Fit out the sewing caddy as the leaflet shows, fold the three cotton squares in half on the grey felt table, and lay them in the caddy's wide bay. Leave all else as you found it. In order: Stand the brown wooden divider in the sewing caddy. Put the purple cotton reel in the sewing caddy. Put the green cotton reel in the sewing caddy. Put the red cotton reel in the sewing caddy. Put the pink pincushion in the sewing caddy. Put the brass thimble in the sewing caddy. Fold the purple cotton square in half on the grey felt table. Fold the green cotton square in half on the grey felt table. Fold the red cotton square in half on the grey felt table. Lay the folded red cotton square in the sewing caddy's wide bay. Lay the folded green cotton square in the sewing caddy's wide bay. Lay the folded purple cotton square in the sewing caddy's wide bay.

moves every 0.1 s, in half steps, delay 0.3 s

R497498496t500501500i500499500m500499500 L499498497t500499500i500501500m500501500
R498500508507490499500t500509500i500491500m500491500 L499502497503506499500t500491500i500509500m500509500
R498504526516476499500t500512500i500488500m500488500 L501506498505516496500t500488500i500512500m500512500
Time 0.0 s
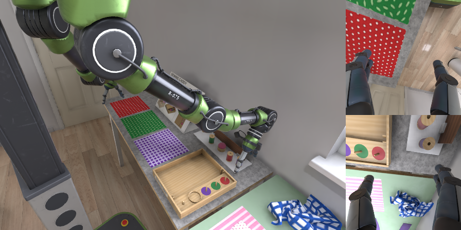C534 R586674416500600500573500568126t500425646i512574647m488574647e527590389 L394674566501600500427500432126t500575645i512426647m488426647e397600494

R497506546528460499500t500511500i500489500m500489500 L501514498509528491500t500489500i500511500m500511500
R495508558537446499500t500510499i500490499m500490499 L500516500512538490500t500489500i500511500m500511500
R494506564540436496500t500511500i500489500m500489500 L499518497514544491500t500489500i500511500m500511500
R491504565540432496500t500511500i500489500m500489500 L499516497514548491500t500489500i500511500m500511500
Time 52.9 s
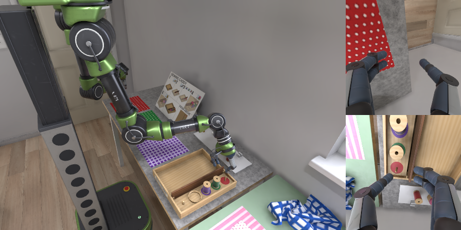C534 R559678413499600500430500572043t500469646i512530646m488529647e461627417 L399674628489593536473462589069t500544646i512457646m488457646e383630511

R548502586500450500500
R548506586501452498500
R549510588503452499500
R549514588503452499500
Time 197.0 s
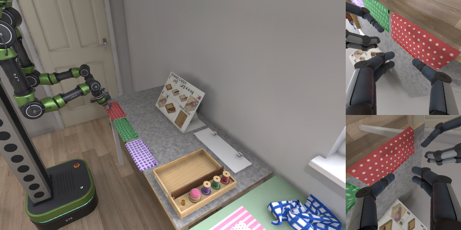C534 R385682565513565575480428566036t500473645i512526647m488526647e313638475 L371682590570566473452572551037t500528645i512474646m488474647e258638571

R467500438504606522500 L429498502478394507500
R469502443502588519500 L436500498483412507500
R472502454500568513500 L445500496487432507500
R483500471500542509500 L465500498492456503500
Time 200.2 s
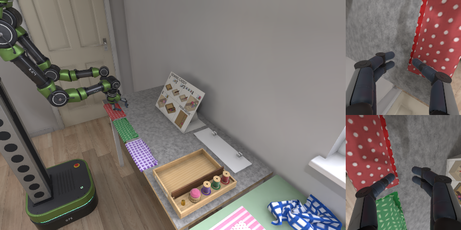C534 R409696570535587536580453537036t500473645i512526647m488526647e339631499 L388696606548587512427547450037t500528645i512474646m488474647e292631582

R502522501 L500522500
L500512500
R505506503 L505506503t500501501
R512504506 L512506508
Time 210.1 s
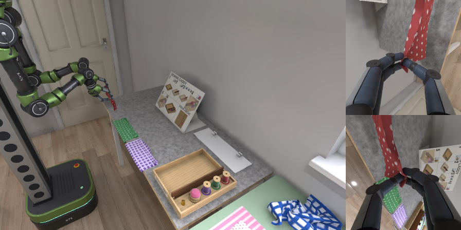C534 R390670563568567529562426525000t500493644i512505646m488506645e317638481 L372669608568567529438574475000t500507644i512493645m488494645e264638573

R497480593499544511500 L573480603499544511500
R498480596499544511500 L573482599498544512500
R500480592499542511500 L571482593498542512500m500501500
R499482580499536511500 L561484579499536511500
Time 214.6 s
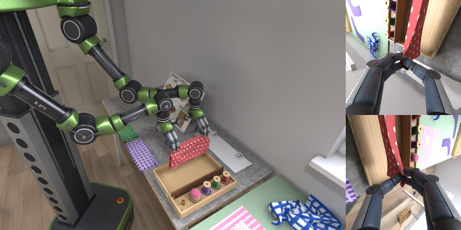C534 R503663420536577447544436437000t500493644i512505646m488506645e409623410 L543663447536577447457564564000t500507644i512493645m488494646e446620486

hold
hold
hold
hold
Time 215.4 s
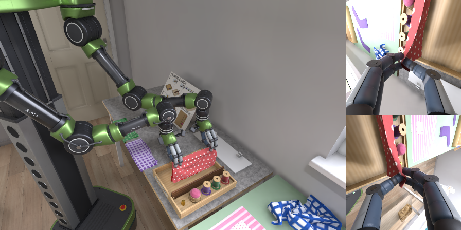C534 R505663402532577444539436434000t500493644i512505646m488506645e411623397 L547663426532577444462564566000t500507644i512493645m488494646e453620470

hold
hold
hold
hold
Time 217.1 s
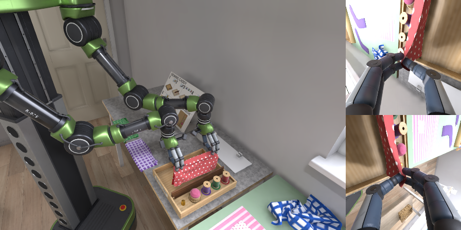C534 R507667399531578445539437433000t500493644i512505646m488506645e413622396 L549667423531578445461563567000t500507644i512493645m488494646e456618468

R484556519506500501500 L483556520
R480550526506500501500 L480550526505500503500
R480546530506500501500 L477546531505500503500
R476542537507500504500 L476542537507500504500
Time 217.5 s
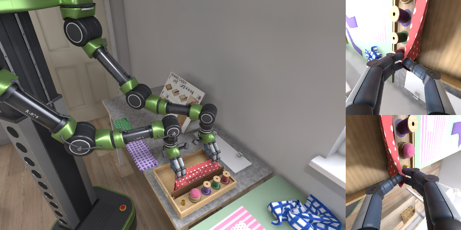C534 R508679397529580448540440431000t500493644i512505646m488506645e414622395 L550679421530580448460560569000t500507644i512493645m488494646e458615466

R473538543507500504500 L473538543507500504500
R469536547509500505500 L471534548509500505500
R467532550509500505500 L467532550509500505500
R464532551509498505500 L466530552509500505500
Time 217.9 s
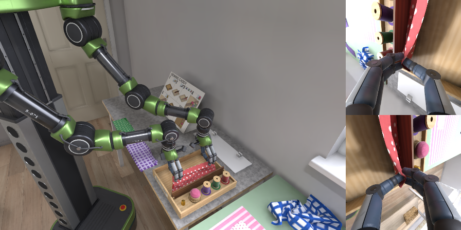C534 R505687402528582451541443429000t500493644i512505646m488506645e413622396 L547687426528582450459557571000t500507644i512493645m488494646e457617468

R466530552509498505500 L466530552509500505500
R469528547509500505500 L468526549509500505500
R473524543507500504500 L472524542507500504500
R481516528t500499500i500501500m500501500 L479516527t500501500i500499500m500499500
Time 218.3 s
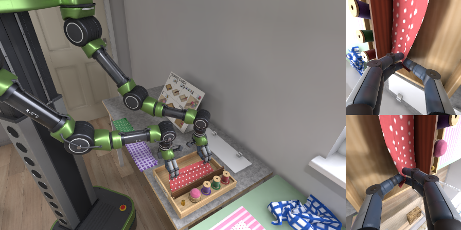C534 R500692410526585454542447426000t500493644i512505646m488506645e411623398 L542692434526585454457553573000t500507644i512493645m488494646e453620471

R487506516t500495501i500506501m500505501 L487506516t500505501i500495501m500495501
R492498507t500492502i500509501m500508501 L494498508t500508502i500493501m500492501
R495494502 L496494503m500492501
R495492502t500494501 L496492503t500505501
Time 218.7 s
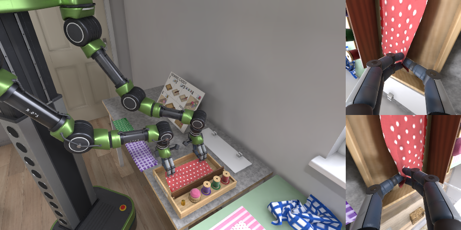C534 R496697417525587458544451425000t500493644i512506646m488506645e410623400 L538697441524587457456549575000t500507644i512493645m488494646e450623473

R496492503 L496490503i500498500
R493482510496500498500t500497500 L491482509499500497500t500503500
R488472514495500497500 L488470514496500495500
R486460518489500494500 L486460518490500493500t500501500
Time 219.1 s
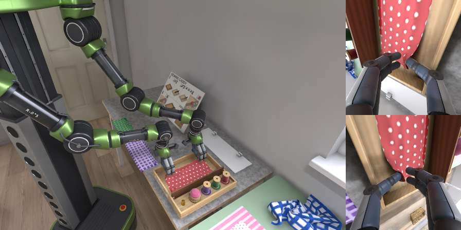C534 R496697418524587458544451424011t500486645i512514647m488513646e409624400 L538697442524587458456549576011t500514645i512487646m488486647e449623474

R486452518487500491500t500501500 L486450518486500493500t500499500
R489436512480500487500 L489434512479500489500
R492422507474500484500 L492422507473500486500
R496420503473500483500 L495422502473500483500
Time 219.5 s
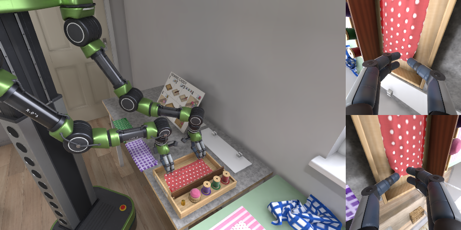C534 R495693420525586456543449426014t500483645i512514647m488514646e408624401 L536693444526586456457551575014t500517646i512486646m488485647e446625476

R497430501474502484500 L497430501474500484500
R496452500 L496452500
hold
hold
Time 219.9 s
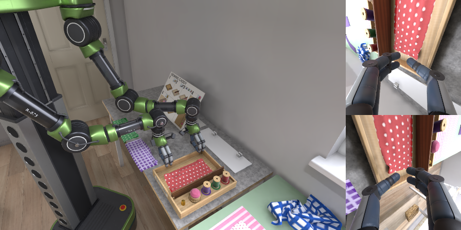C534 R494682422532578446539437433013t500484645i512515647m488514646e404626403 L536682446531578446461563567013t500516645i512486646m488485647e440629480

R499496497498500499500 L499496497498500499500
hold
L498498499
Rt500499500i500501500m500502500 Lt500501500i500499500m500499500
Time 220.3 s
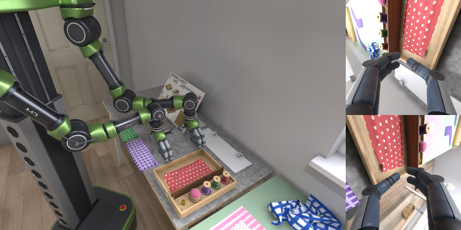C534 R493676422535572440536431437013t500484645i512515647m488514646e403626404 L535676446534572440464569563013t500516645i512486646m488485647e437630481

R489500490500496500500t500491500i500510500m500510500 L486498497500496500500t500509500i500491500m500491500
R475502474500488500500t500489500i500512500m500512500 L471500492501490498500t500511500i500488500m500489500
R456506450500480500500 L443504484499480497500i500490500
R437508427498470499500t500495500i500505500 L418506476499472497500t500505500
R424510411498464499500 L397508469499464497500
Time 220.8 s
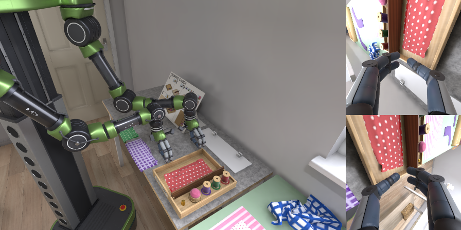C534 R494676422535572440536431438017t500482645i512517647m488517646e403626404 L535676446535572440464569562017t500518646i512484646m488483647e437630481

R419510404498458499500 L382510463498460499500
R420512402498458499500 L372510461498456499500
R422512403498456499500 L368512459498456499500
R425512405498456499500 L365512457498456499500
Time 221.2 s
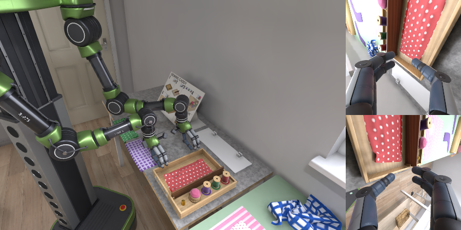C534 R486677412543572446545431444036t500473645i512526647m488526646e391632396 L525677443543572445456570557036t500527646i512474646m488474647e424635482

R427512406498456499500 L364512454498456499500
R431510412498458499500 L367512453498458499500
R434510419498460499500 L375512455496460498500
R445508433498466499500 L391510462498466499500
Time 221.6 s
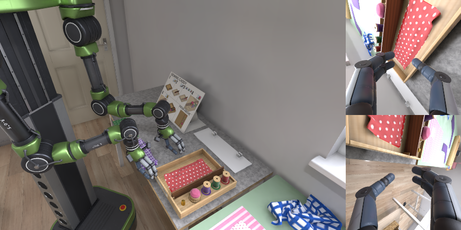C534 R474679397555572458557430456037t500473645i512526647m488526646e371637386 L505679436556571457444570544036t500527646i512474647m488474647e404638485

R458506447498472499500 L414508471498472499500
R473504466498482499500 L442504481497482501500
R485502481
hold
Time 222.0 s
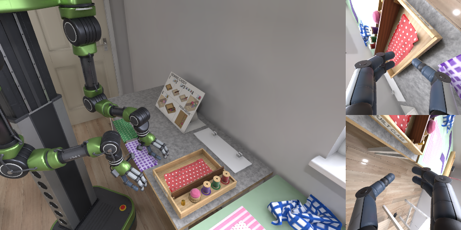C534 R463681384564571471565430470037t500473645i512526647m488526646e354637382 L485681429565570471436571530036t500527646i512474647m488474647e392637493

L496500500
L497500501500500500500
hold
hold
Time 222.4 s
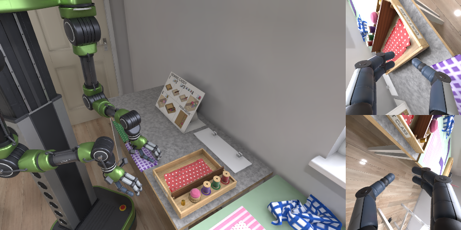C534 R460682379566571476567430476037t500473645i512526647m488526646e349637382 L478682427567570475434571524036t500527646i512474647m488474647e391637497

B500500501
B497501506
B492502516
B486504527
B481505538
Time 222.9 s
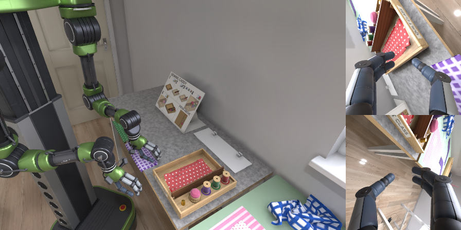C534 R460682380566571476567430476037t500473645i512526647m488526646e349637382 L478682427567570476434571524036t500527646i512474647m488474647e390637497

B476506548
B472507556
B468507564
B465508571
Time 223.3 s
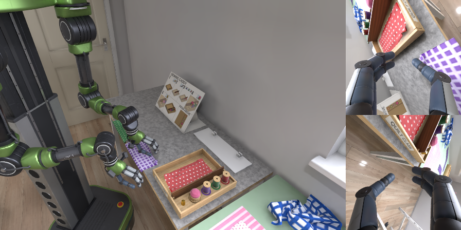C534 R460682392568571482569430482037t500473645i512526647m488526646e349637384 L473682441568571482432571518036t500527646i512474647m488474647e382637502

L498498499 B462508576
B461509579
B460508581
B459509582
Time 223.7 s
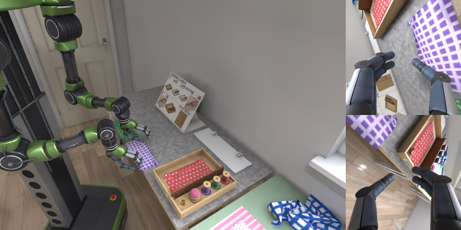C534 R456682419570571495571430496037t500473645i512526647m488526646e348637390 L459682470571571495430571505036t500527646i512474647m488474647e359637511

B459509580
B461509578
B464508574
B466507568
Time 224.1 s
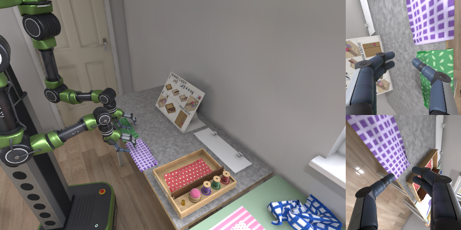C534 R443682451569571512570430513037t500473645i512526647m488526646e346637396 L434682501570571512431571488036t500527646i512474647m488474647e328637517

B470507561
B474506553
B479505544
B483504533
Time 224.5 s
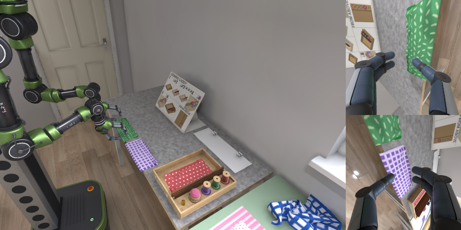C534 R426682475565571526566429527037t500473645i512526647m488526646e343637402 L406682523566570526435571473036t500527646i512474647m488474647e299637516

B489503523
B494502512
hold
hold
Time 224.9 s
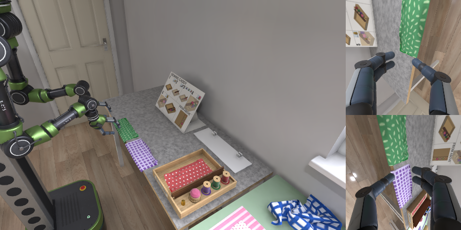C534 R414682487562571534562429535037t500473645i512526647m488526646e340637405 L389682532562570534438571466036t500527646i512474647m488474647e281637511

hold
hold
hold
R498502499 L498502499
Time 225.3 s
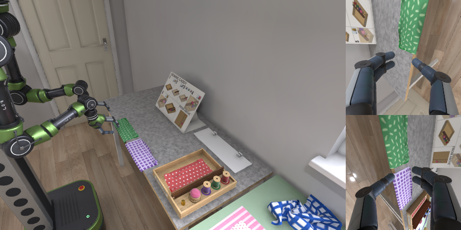C534 R413682489561571535561430535037t500473645i512526647m488526646e339637405 L388682533562570535439571465036t500527646i512474647m488474647e278637511

R500522500502500496500 L500522500501500498500
R504550505503500495500 L504550502503500495500
R508584506505500491500 L507584504505500491500
R509606509507498490500 L512606504507500490500
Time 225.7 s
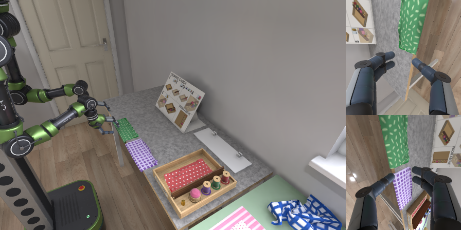C534 R413682488561571535561429535037t500473645i512526647m488526646e339637405 L388682533562570535439571465036t500527646i512474647m488474647e278637511

R512606511507498490500 L515606506507500490500
R518594514507498490500 L520592508506500489500
R528568519505500491500 L528568515505500491500
R536548521504500493500 L536546521504500493500
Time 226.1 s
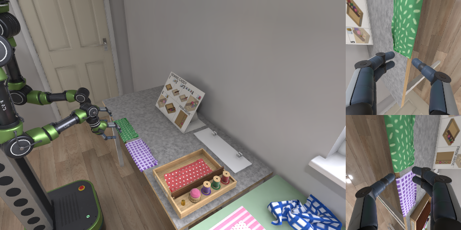C534 R415695490564567537558426534037t500473645i512526647m488526646e339637405 L389695534564567537442574467036t500527646i512474646m488474647e278637511

R540530523503500495500 L540530523503500495500
R538520522t500503500i500497500m500497500 L537522524t500497500i500503500m500502500
R526510516499500502500t500503499i500497499m500498499 L526510516499500502500t500496499m500503499
R513500509496500507500t500503500i500497500m500497500 L513500509495500509500t500497500m500504500
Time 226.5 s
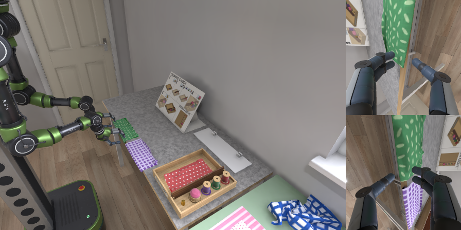C534 R419706493567563539554422532037t500473645i512526647m488526646e341637408 L394706536567563539445578469036t500527646i512474646m488474647e282637511

R502494501494500512500m500499500 L504494502492500512500t500498500m500502500
R500490500492500516500t500503499i500497499m500498500 L500490500490500515500t500496499i500503499m500503499
R498490499492500516500t500504500i500495500m500496500 L498490499490500515500t500496500i500505500m500504500
R498490499489500517500 L498488499491500518500t500496500m500505500
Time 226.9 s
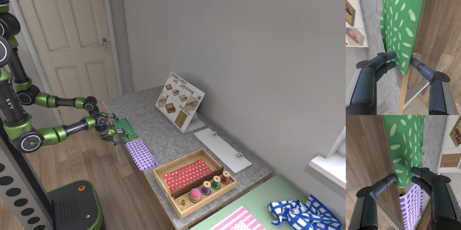C534 R423708495566564538556423532031t500476645i512523646m488524646e345638413 L398708539566564538444577468030t500524645i512476646m488477647e288638511

R496490498490500515500t500503501i500496501m500496501 L496490498491500518500t500497501i500504501
R496488498489500517500t500504500i500495500m500496500 L496490498492500516500t500496500i500504500m500505500
R496490498491500518500t500504500i500495500m500496500 L496490498490498515500t500496500i500505500m500505500
R496488498491500518500t500505500i500495500m500495500 L496490498490500515500t500498500i500502500m500501500
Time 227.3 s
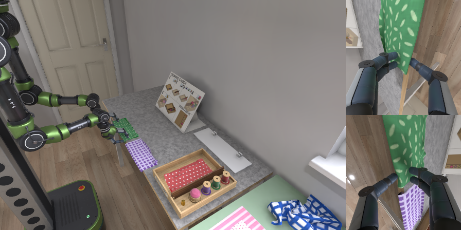C534 R423707495560572535562430536024t500479645i512519647m488521646e347638416 L398707539560572535438570464022t500520645i512481646m488481647e291638512

R496490498492500516500t500504500i500495500m500495500 L496488498491500518500t500495499i500504499m500503499
R496490498490500515500t500504500m500495500 L497490496492500516500t500499500i500501500m500501500
Rt500501500i500498500m500499500 L496492498494500512500t500497499i500503499m500503499
R498494499t500504499i500496499m500497499 Lt500498501i500502501m500502501
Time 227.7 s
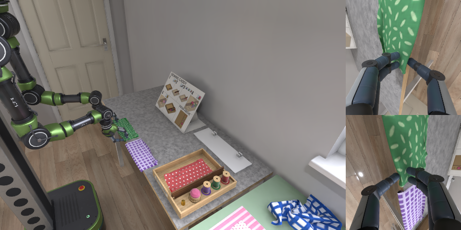C534 R423706495553579531568438539014t500484645i512514647m488516647e350638419 L398705538554578531432562461014t500516645i512485647m488485646e295638513

Rt500501500i500499500m500499500 Lt500499500i500501500m500501500
Rt500504499i500497499m500497499 Lt500496499i500503499m500503499
Rt500503500i500496500m500496500 Lt500495498i500504499m500504499
Rt500503500 Li500504499
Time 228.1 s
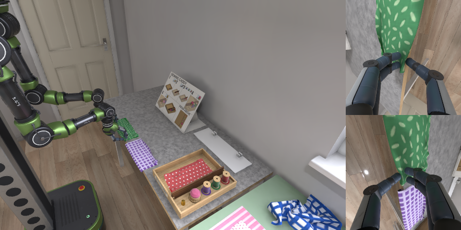C534 R422705495549583528571444542007t500488645i512510646m488512646e352637422 L397705538549583528428556459009t500513645i512487647m488487646e299638513

Rt500503501i500496501m500497501
Rt500503501i500496501m500496501 Lt500498500
Rt500504500i500495500m500496500 Li500501500m500501500
Rt500505500i500494499m500494500 Li500501500
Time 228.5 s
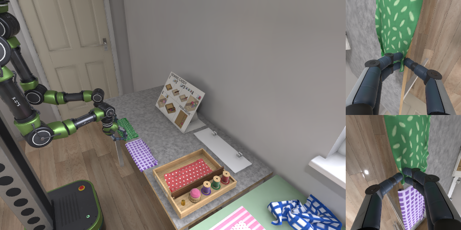C534 R422705495549583528571444542000t500491645i512507646m488509646e352637422 L397704538549583528428556459001t500509644i512491645m488491646e299637513

Rt500506500m500494500 Lt500499500i500502500m500502500
Rt500503499i500496498m500498499
Rt500507497i500492497m500494497 Lt500498499
R500498500t500509495i500491496m500492496 L499496497501500498500m500502499
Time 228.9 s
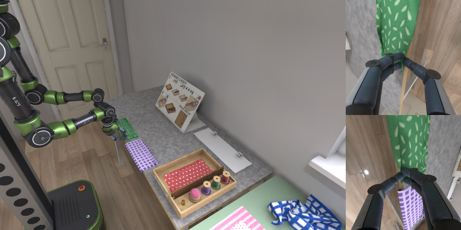C534 R422705495549583528571444542000t500492647i512505648m488506648e352637422 L397704538549583528428556459000t500507644i512492645m488492646e299637513

R497484501504500493500t500509496 L499484497504500493500i500502499
R497468501509500487500 L500468496507500486500
R495456502512500481500 L498456495512500481500
R495454502512500481500 L498454495513500480500
R496466500508500484500 L498466495i500501500
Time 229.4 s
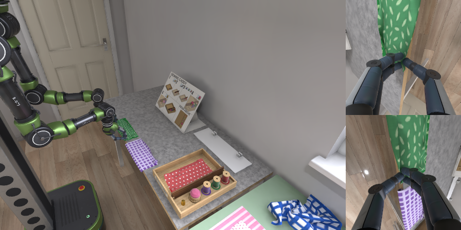C534 R423704495549582528571443541000t500493647i512504648m488505647e352637421 L397704538549582528429557459000t500507643i512493646m488493645e298638513

R497480501505500491500 L499480497505500491500
hold
hold
L500498500
